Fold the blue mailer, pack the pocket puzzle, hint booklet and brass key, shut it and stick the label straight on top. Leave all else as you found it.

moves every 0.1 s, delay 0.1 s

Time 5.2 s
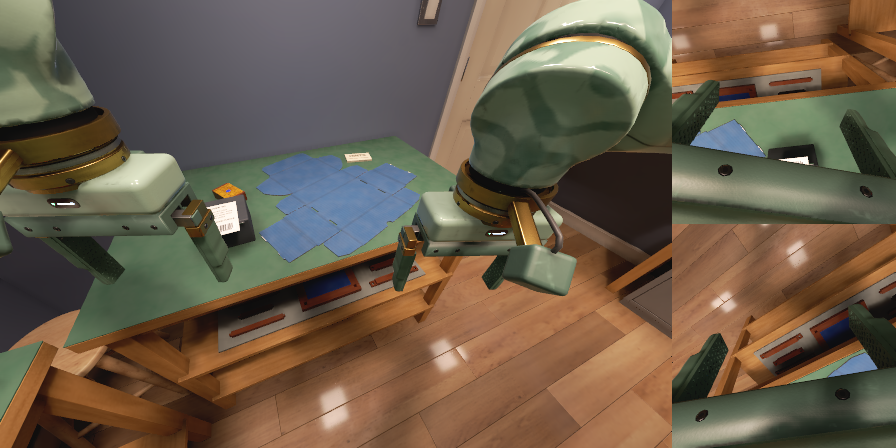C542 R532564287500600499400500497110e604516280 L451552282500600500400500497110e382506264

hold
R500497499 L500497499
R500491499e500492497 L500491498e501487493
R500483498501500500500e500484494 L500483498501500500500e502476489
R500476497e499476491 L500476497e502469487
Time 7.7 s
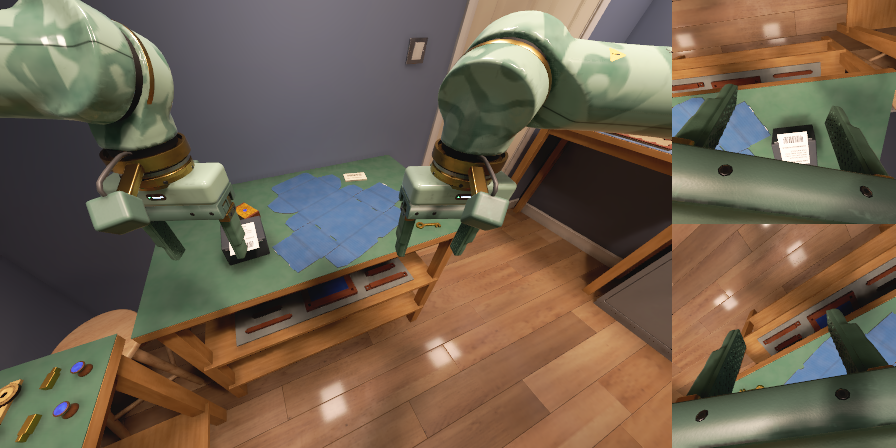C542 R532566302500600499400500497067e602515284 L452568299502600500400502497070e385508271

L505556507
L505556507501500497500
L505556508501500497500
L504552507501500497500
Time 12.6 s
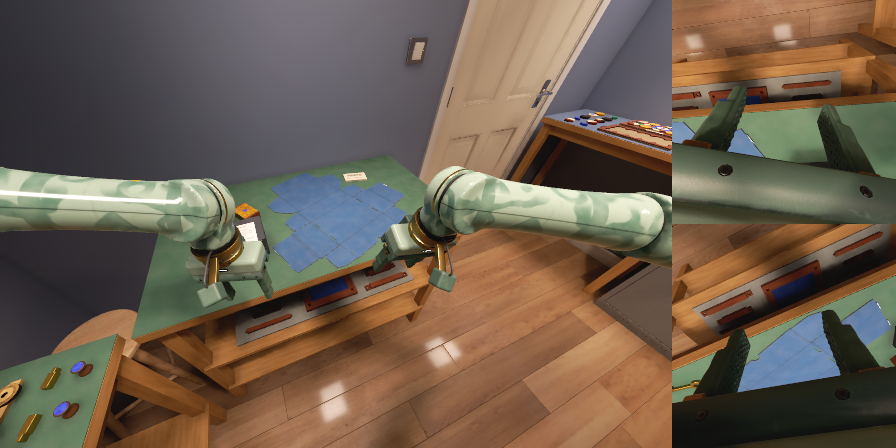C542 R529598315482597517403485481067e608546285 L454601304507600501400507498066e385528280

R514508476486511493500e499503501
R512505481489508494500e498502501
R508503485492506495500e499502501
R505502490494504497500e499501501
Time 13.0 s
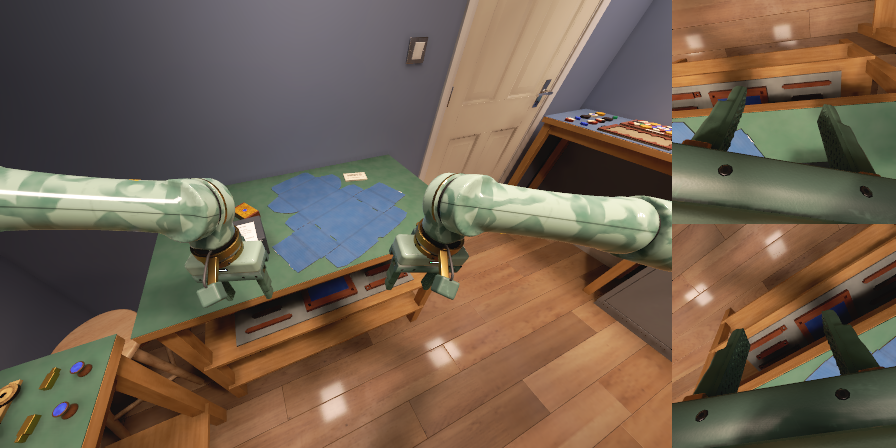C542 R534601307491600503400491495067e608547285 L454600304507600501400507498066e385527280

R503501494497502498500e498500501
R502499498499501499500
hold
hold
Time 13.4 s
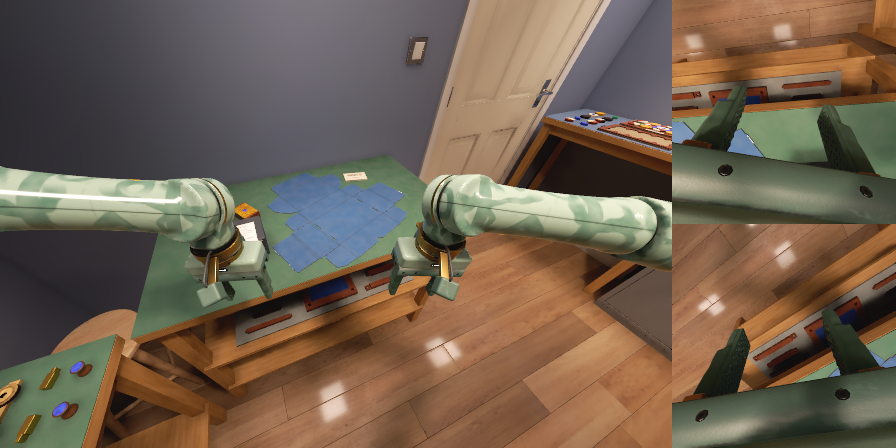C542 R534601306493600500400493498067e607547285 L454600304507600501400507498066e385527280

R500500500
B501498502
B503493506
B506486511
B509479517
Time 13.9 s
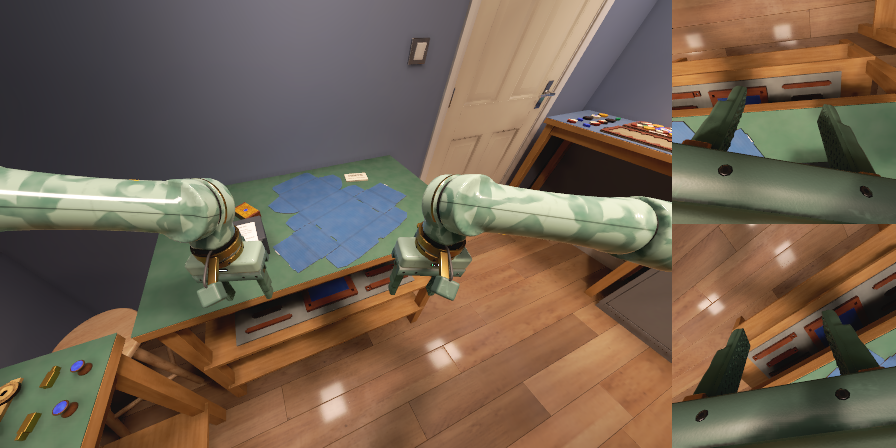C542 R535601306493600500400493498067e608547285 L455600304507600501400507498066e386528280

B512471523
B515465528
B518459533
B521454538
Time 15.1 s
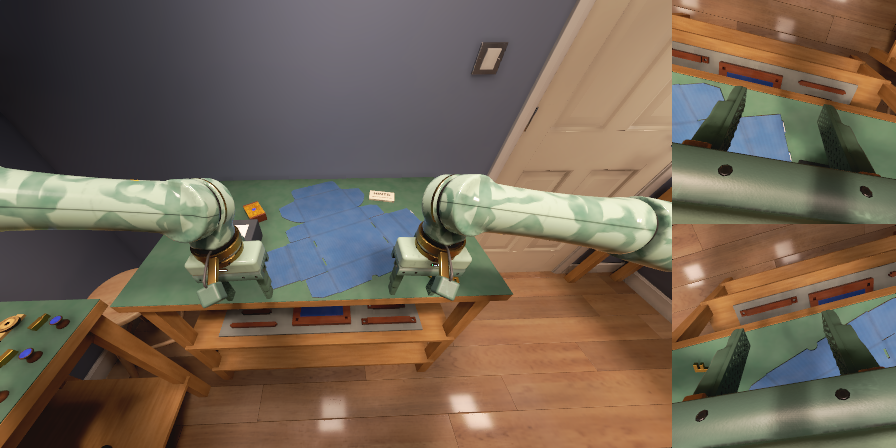C542 R534601306493600500400493498067e607547285 L454600304507600501400507498066e385528280

B531434554
B530435553
B529438551
B527441549
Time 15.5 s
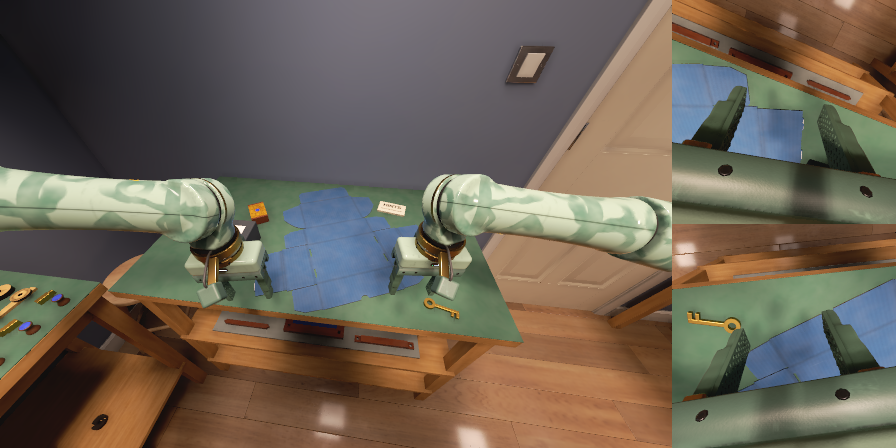C542 R534601306493600500400493498067e607547285 L454600304507600501400507498066e385527280

B525445545
B523449541
B520454537
B518459533
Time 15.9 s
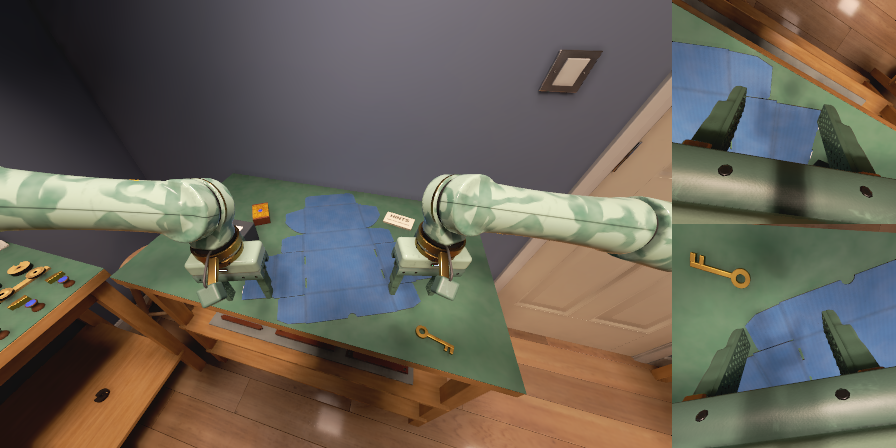C542 R534601306493600500400493498067e607547284 L454600304507600501400507498066e385527280

B515466528
B512472523
B509479517
B506486511
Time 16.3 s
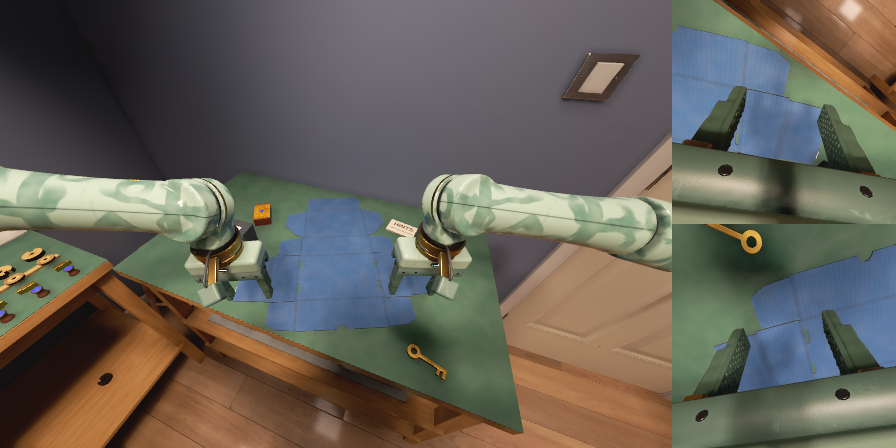C542 R534601306493600500400493498067e607547284 L454600304507600501400507498066e385527280

hold
hold
hold
hold
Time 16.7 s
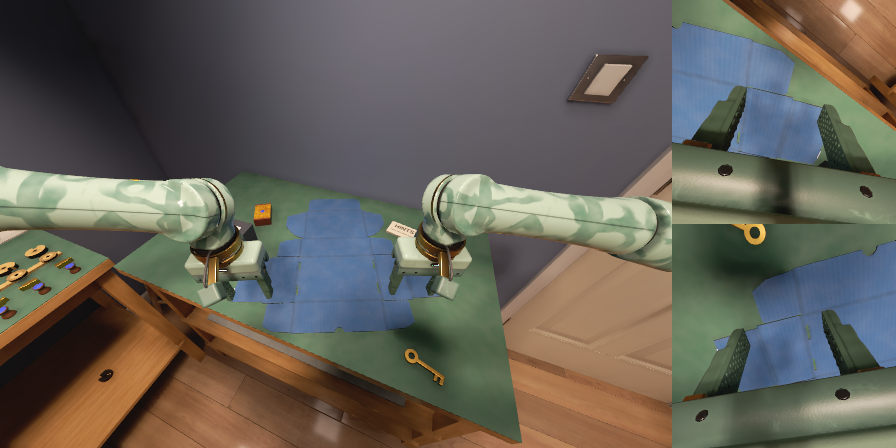C542 R534601306493600500400493498067e608547285 L455600304507600501400507498066e386527280

hold
hold
hold
R502519504 L502519504
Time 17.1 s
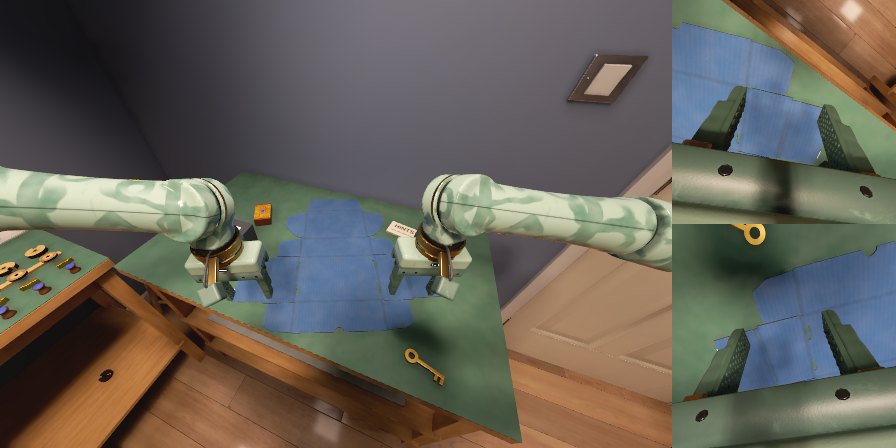C542 R534601306493600500400493498067e608547285 L454600304507600501400507498066e385527280

R505539508 L505539508
R507550510500499500500 L506550510
R507549510 L506549510500499500500
R507548509 L505549509500499499500
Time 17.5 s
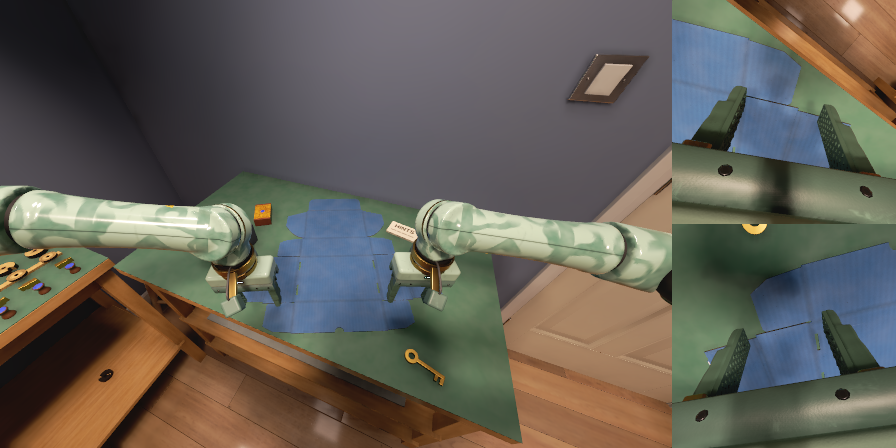C542 R537619309493600499400493497067e607558282 L456619307506600500400506497066e390538284

R506546509 L505547509
R503537506 L504537506
R500524502 L503524502
R499511499 L502511500
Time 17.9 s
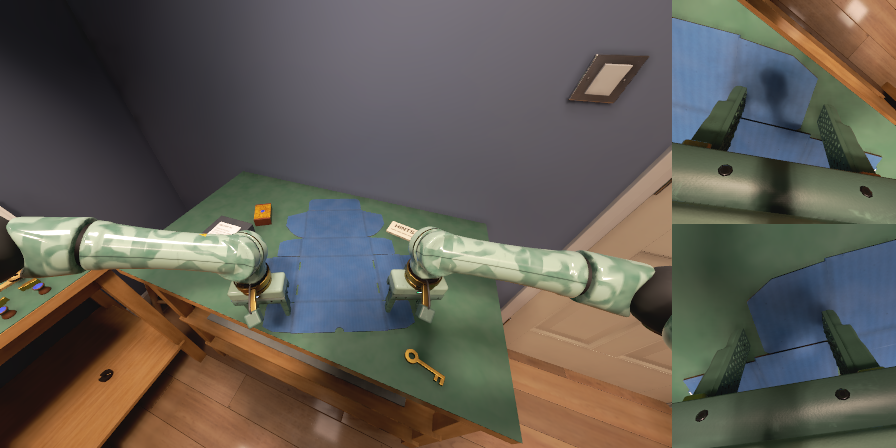C542 R538635312493600499400493497067e606566280 L458634310507600500400507497066e394549287

hold
hold
R497504499499500501500 L504504499499500499500
R494505498 L508505499
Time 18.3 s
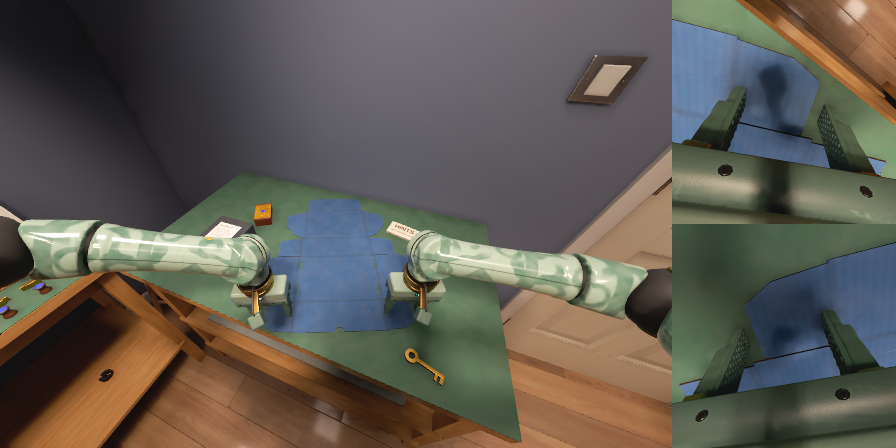C542 R538635312494600500400494497067e605567281 L458635311506600500400506497067e395549288

R491505498 L510505499
R490503498499499503500 L511503499
R490499498499500505500 L509499500499500495500
R492493499500500507500 L506493500500500493500
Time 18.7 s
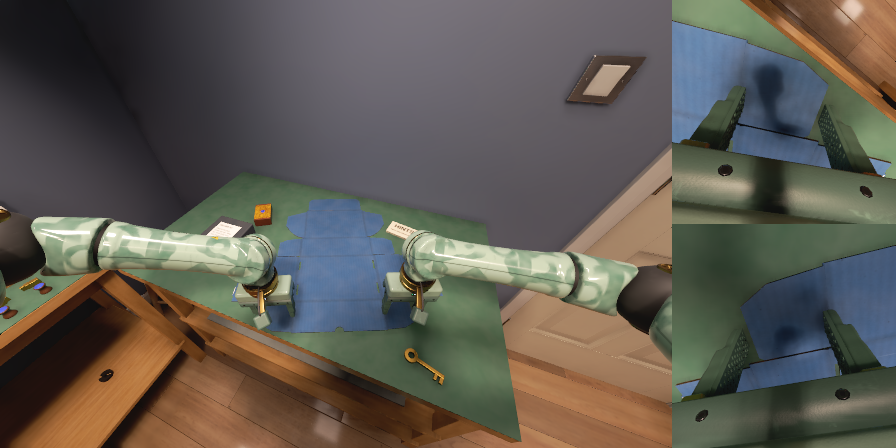C542 R536635312494600499400494496068e604567282 L461634310506600500400506496066e396549289

R494485499500500508500 L504485500500500491500
R493478498500500510500 L507478499500500490500
R490475498500500510500 L511475499500500490500
R488478498499500509500 L512478499500500491500
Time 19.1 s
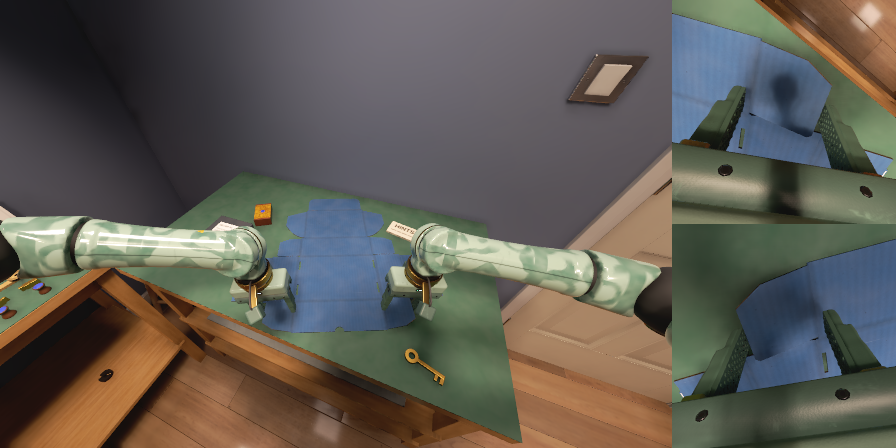C542 R535627312484599500401484496068e608564280 L462627310516599500401516496067e391547286

R498493499499500506500 L502493499
R509509499 L490510499
R511521500500500502500 L489521499500500498500
R506522500 L495522500
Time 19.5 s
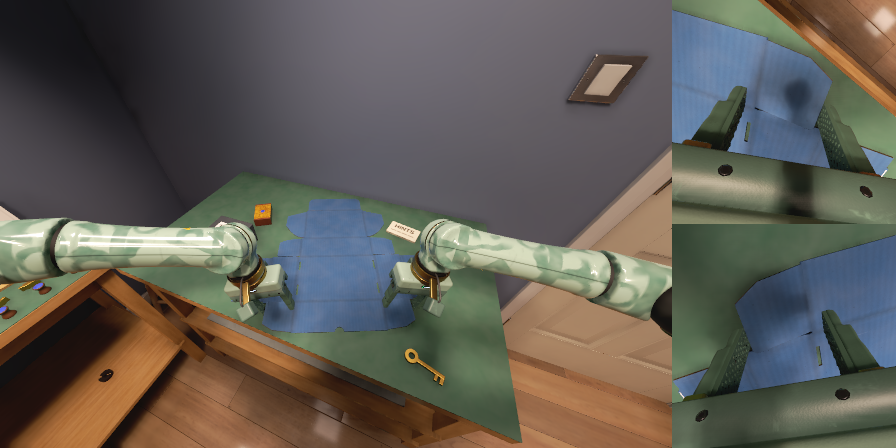C542 R536629312479598499402479496067e610565277 L460629310521598500402521496066e388549283

R497514499500500502500 L502514500501500498500
R492502499500500503500 L508502500501500497500
R490488499500500509500 L510487500500500491500
R489478499500500516479 L511478499500500484480
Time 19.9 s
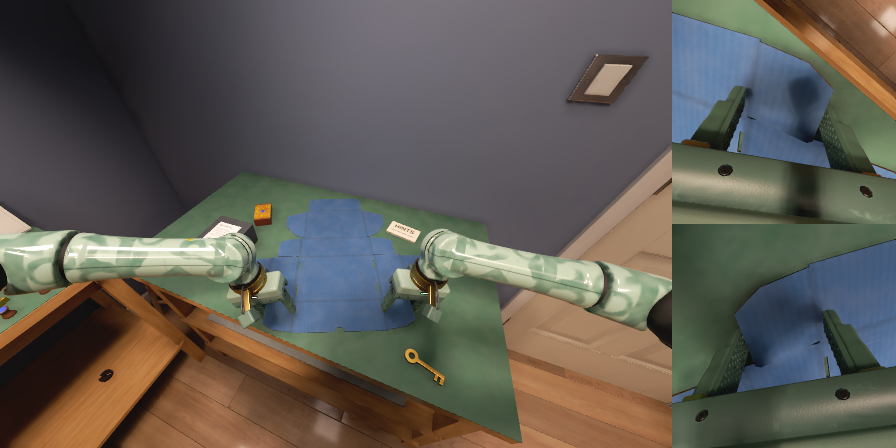C542 R535631311474597499403474497068e611567275 L461631310526597500404526496067e387551281

R485476498499500520500 L515476499501500480500
R484480499499500520500 L516481500501500480500
R481485500500500515500 L519484501500500485500
R477489499500500510500 L523488501500500490500
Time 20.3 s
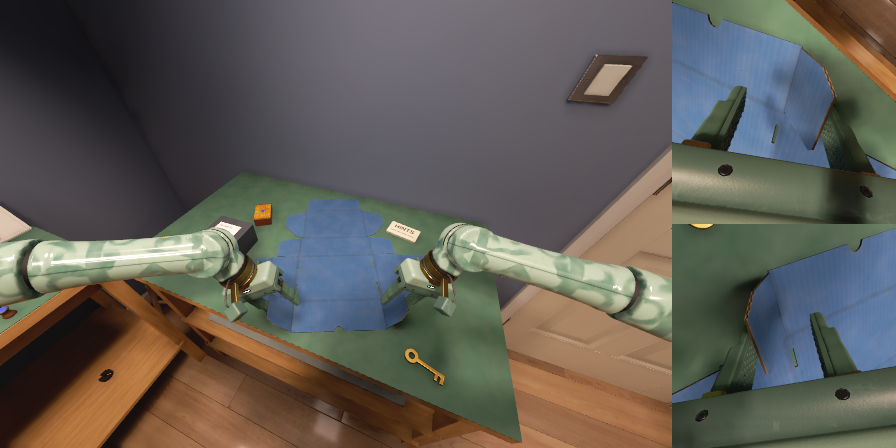C542 R529623311451587498413451497047e615567271 L468623310549587501413549496066e381553276

R474494498 L527494500
R472500498500500502500 L528501500500500498500e517502515
R474507499500500501500 L526507500
R477512499 L523511500
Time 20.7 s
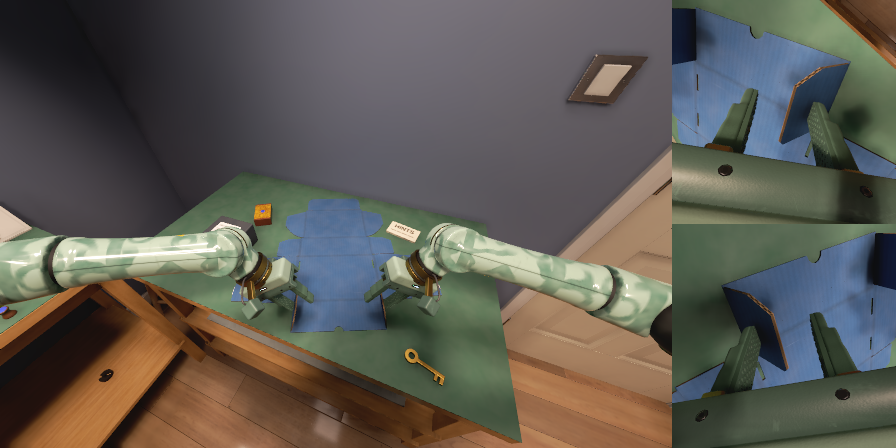C542 R517623311447585498415447497047e609571275 L479623311553585501415553497046e388555282

R482515499 L519515500
R486516499 L514516500
R492513499 L508513500
R496508499 L504508500
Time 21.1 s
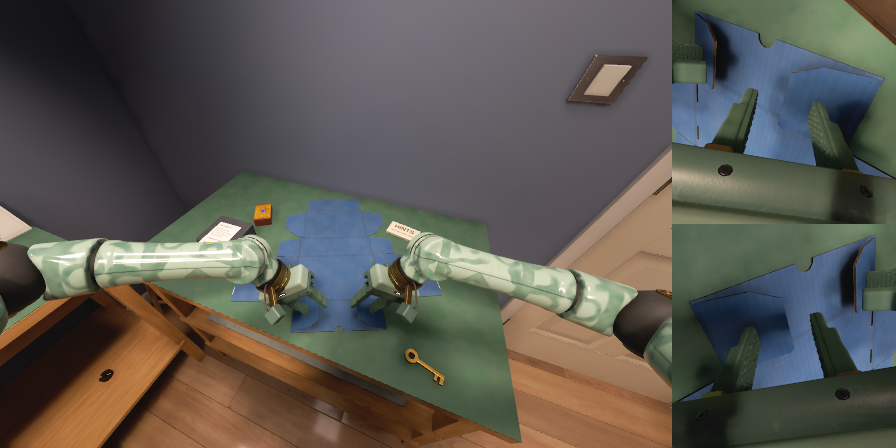C542 R512629311447585498415447497047e604575277 L485629311553585501415553496046e393559285

R499504499 L501504500
hold
hold
R500499499 L499499499
R507485500500500497500 L493485499500500503500
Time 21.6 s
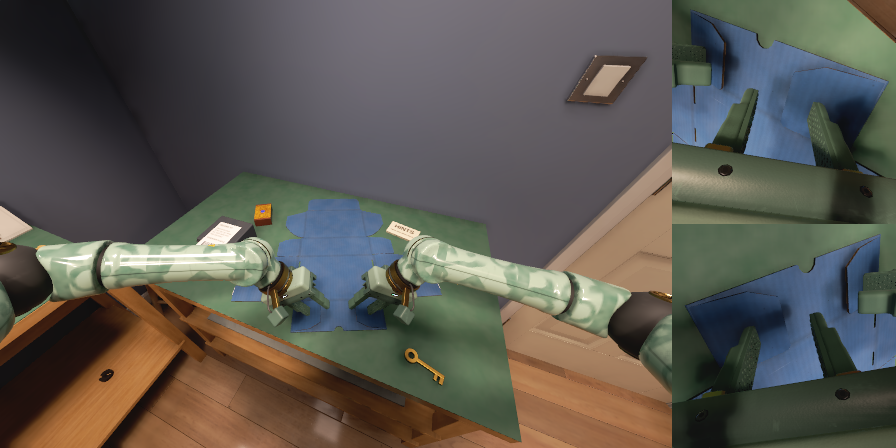C542 R511629311447585498415447497046e604575277 L485629311553585501415553497046e393559285

R516469500500500493500 L484470499500500507500
R529467500500500490500 L471467499500500509500
R537477504500500490520 L462477502500500510520
R531490521500500490500 L467490519500500510500
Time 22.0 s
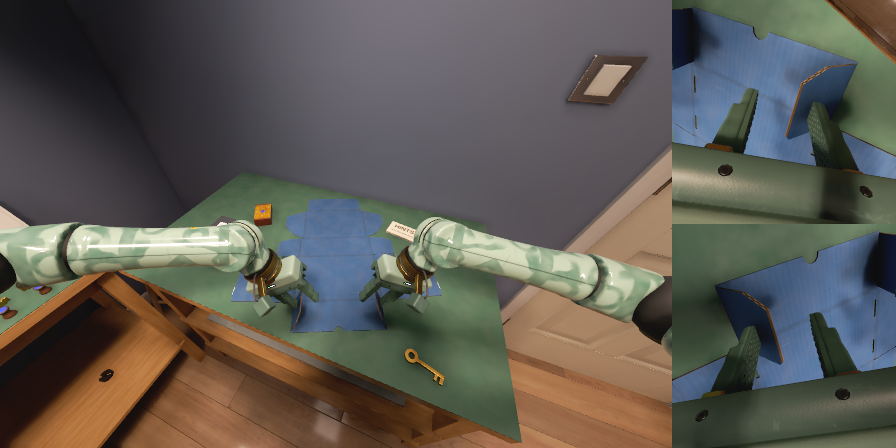C542 R522618312457590498410457497061e609566278 L475618311543590502410543496061e388549283

R520500540500500490500 L478500538499500510500
R513505551500499490500 L484505550499500510500
R512505552500499490500 L485505552500500510500
R512504551501500490500 L485504550501500510500
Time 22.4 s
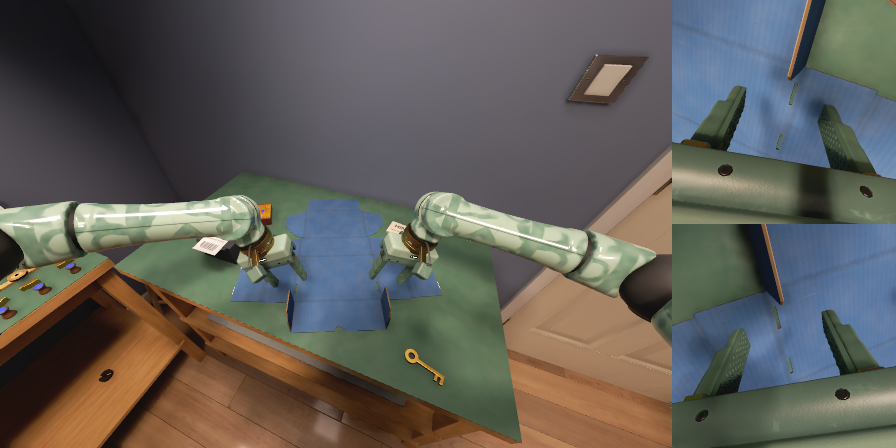C542 R529620330470595497405470496066e601562286 L466619329530595500405530496066e395547288

R512504551502501490500 L484504550500500510500
R513504552502500490500 L484505551500500510500
R513505552501500490500 L484505551501500510500
R512504551501500490500 L485505550501500510500
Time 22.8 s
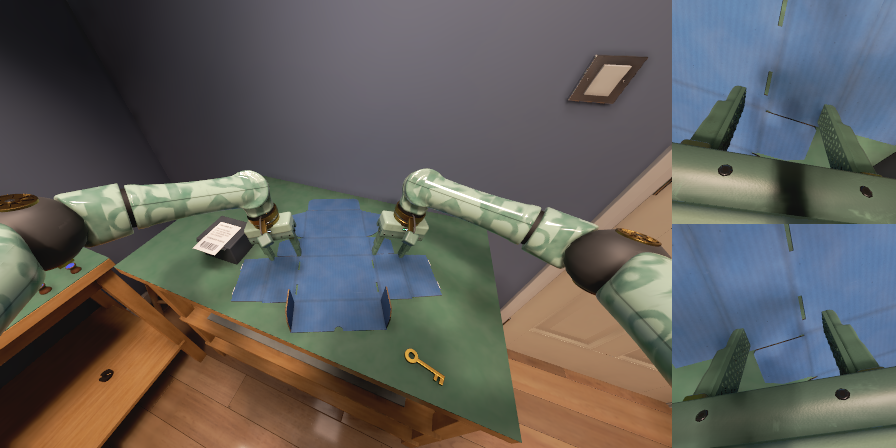C542 R534622351484599498401484496066e586560295 L460622350516599499401516496066e409548295

R511504548502500491500 L485504546501500509500
R508502531502500494500 L490502530501500506500
R504500512
hold
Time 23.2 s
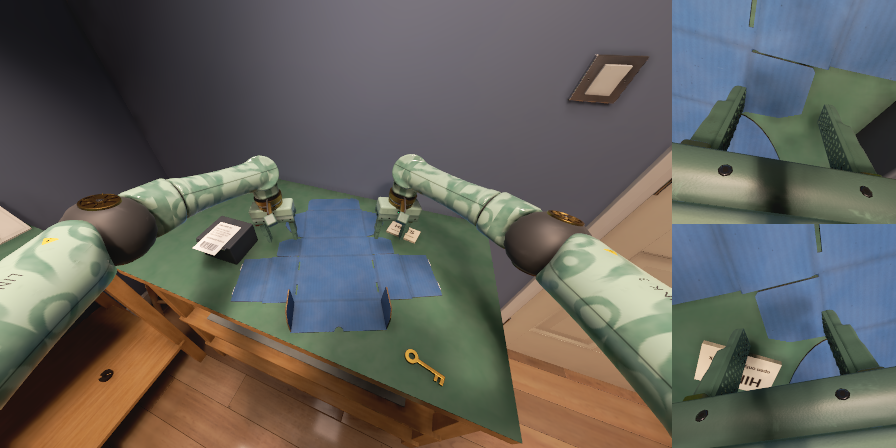C542 R537624364492600498400492496066e571558299 L455623363508600499400508496066e424551298

hold
R498517500501501499500 L499517501501500501500
R497532501 L498532501502500501500
R497533501 L499532500
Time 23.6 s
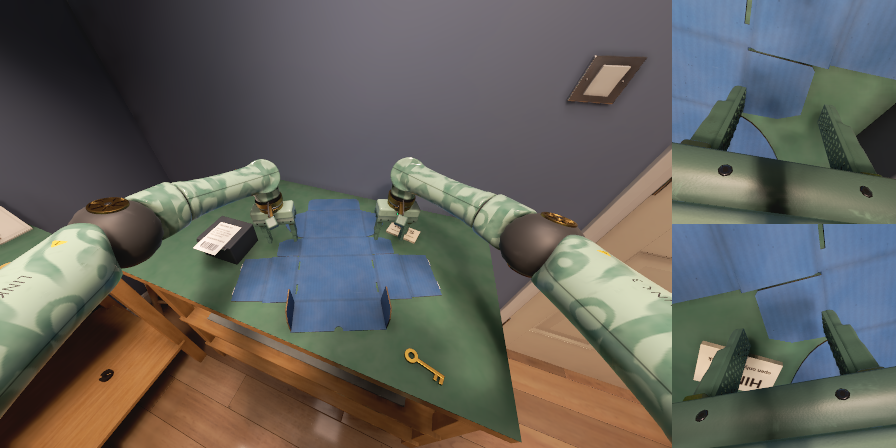C542 R537630365493600499400493497066e568561299 L455630363507600500400507497066e426555298

R497521500 L501521500
R494510499 L505510499
R493503499 L508503499
R491500500 L509501500
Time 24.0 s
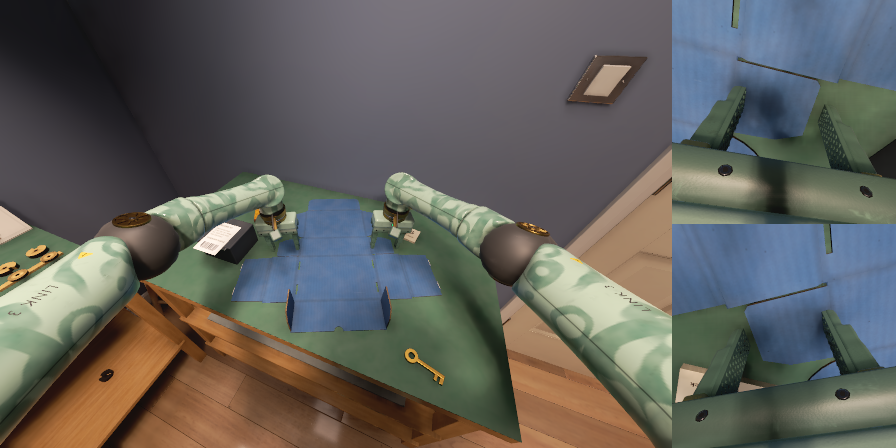C542 R535636365494600500400494497067e563564299 L456635364506600501400506497067e429558298

R492499500 L510500500
R495495500500500502500 L507495500500500497500e498494502
R496489499501500504500 L505489499500500495500
R494482499500500506500 L505482499500500493500
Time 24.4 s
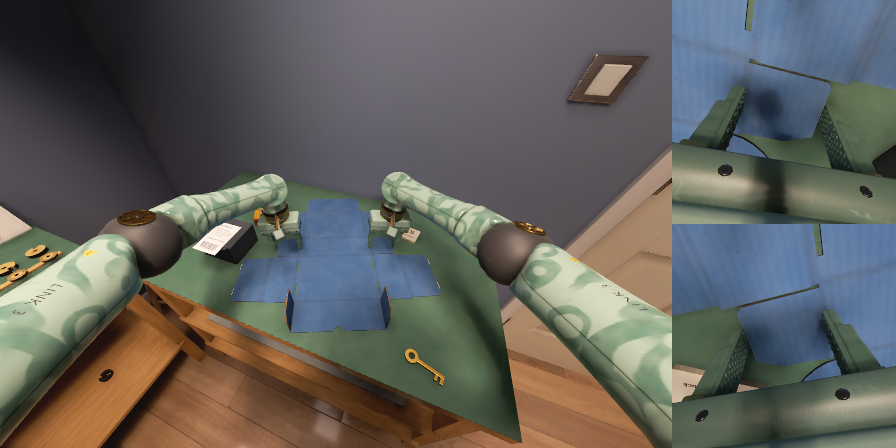C542 R533634365492600500400492497068e565563299 L458633363508600501400508496068e429556298

R492477498500500508500 L508478499500500492500
R489475498500499509500 L511476499500500491500
R489479498500499509500 L512478499500500491500
R499493499 L502492499
